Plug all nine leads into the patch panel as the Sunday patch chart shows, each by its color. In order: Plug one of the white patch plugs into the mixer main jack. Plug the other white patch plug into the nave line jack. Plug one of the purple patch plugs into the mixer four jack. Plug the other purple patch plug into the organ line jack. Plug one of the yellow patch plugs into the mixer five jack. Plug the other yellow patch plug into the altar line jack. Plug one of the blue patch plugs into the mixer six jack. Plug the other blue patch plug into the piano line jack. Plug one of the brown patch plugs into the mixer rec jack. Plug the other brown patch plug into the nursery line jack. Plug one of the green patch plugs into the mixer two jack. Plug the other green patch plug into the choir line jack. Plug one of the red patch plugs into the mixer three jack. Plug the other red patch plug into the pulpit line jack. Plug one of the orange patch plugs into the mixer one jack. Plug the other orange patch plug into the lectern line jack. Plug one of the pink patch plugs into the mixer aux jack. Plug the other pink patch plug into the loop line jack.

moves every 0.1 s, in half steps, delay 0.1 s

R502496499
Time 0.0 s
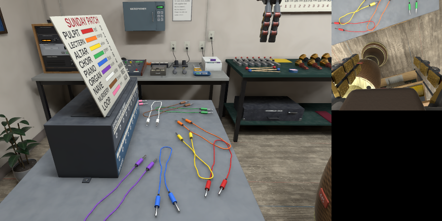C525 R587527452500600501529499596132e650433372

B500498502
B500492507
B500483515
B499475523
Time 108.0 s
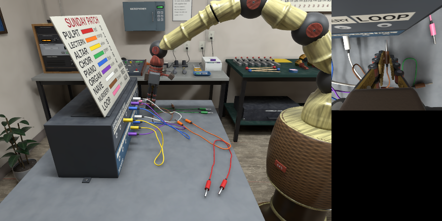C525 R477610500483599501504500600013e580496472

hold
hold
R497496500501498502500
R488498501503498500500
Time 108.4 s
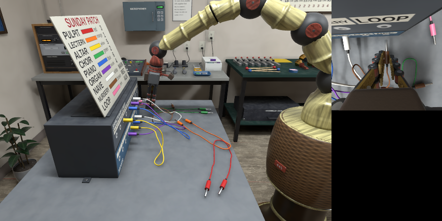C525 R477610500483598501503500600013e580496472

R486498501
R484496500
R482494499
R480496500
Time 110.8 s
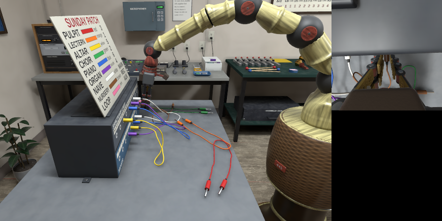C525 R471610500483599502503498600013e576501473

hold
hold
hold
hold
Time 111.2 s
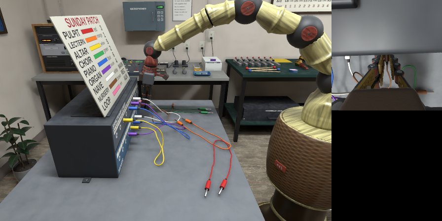C525 R471610500483599502503498600013e576501473

R494496499
R487496500
R477496500
R470498501500500503500
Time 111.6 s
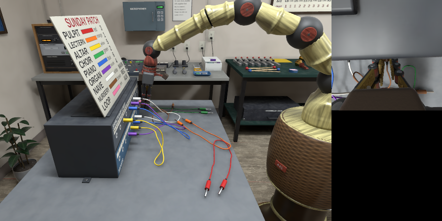C525 R470610501484599502503499600012e574503473

R470498501
R480496500
R486496501
R494496499
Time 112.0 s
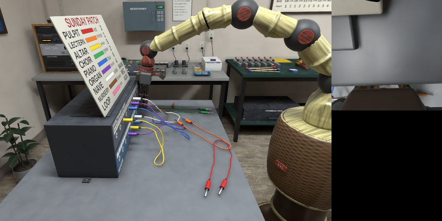C525 R468610501485599501503499600013e573506473

R500496500
R504496499
hold
R504494499
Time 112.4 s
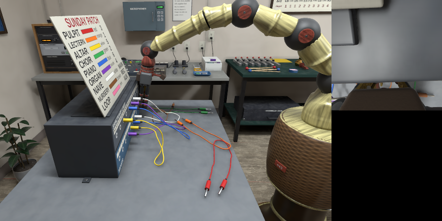C525 R468611501484599501503499600012e574504473

hold
hold
hold
hold
R506492501
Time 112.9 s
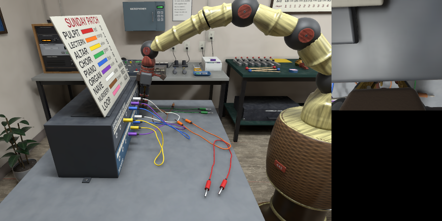C525 R468611501484599501503499600012e574503473

hold
hold
R507492499501500502510
R507492499501500502506
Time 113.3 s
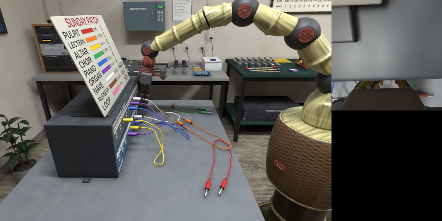C525 R468611501483599501503499600012e575503473

hold
hold
R504492499
hold
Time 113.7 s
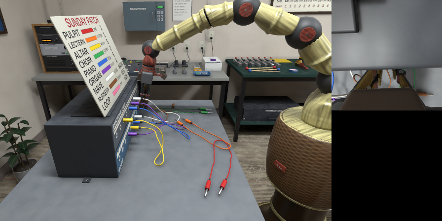C525 R469609501483598502503499600019e575502473

R503486498
R510460497
R532448505500516500513
R564462516499540498500
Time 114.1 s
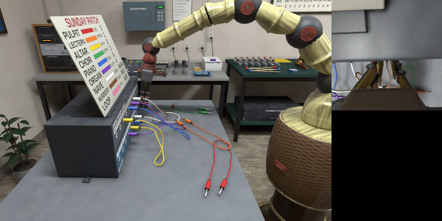C525 R471604501483598503507499600019e578498472

R584484526499560496500
R587498530499570496500
R583504531499574496500
R579506532498574494500
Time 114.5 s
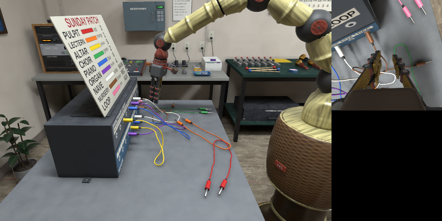C525 R488603508487599509552499585032e588489472

R570504534496574495500
R562504537498574497500
R554504539498574497500
R544504539498574497500
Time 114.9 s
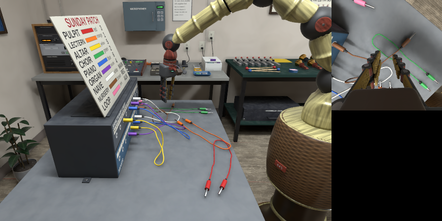C525 R501604516494599511589500546032e592486475

R535508538496574498500
R526506543497574500500
R518504539497566500500
R512502531497554500500
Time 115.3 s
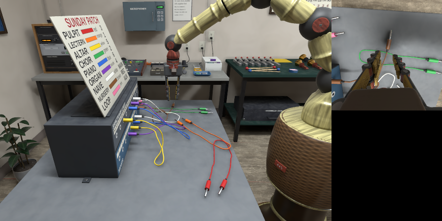C525 R507607525500600510600500495032e591488480

R508500519500536500500
hold
hold
R503496498500500500500
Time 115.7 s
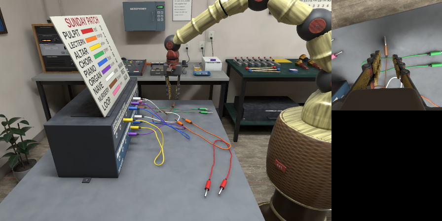C525 R507607527502600509598500479032e591490481

hold
R503508500500498503500
R503526498499494511500
R503542498498494514500
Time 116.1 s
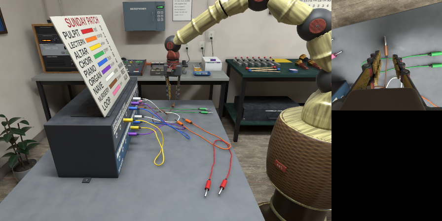C525 R507610527499600508598503481032e591490482

R504548499498494514500
R503544498499496511500
R503536498
R502522499
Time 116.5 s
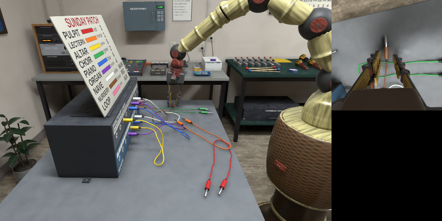C525 R507620527491599507598510484032e591492484

hold
hold
R504500499500500500468
hold
hold
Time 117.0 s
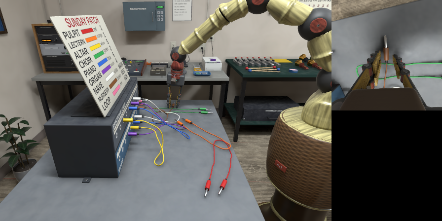C525 R507621527491599507598510484032e591492484

R504502499
hold
hold
hold
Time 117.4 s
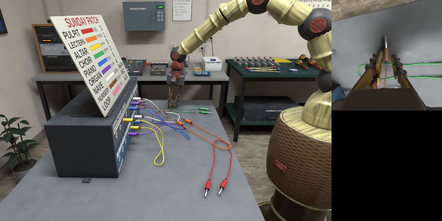C525 R507621528491599507598510484014e591493484

R506500498
hold
hold
hold
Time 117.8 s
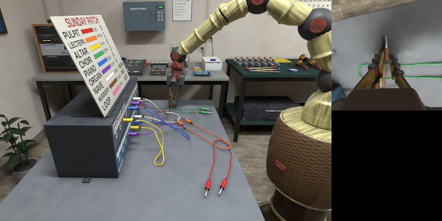C525 R507621528491599507598510484012e591492484

hold
R503472495500496500500
R503446490499488498500
R494426477500466497500
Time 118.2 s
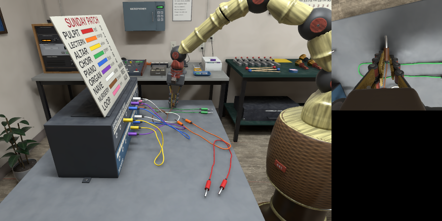C525 R507616527491599507599510487012e593490483

R488428459500444497500
R482432451500432497500
R480436449499430496500
R480438449501430494500
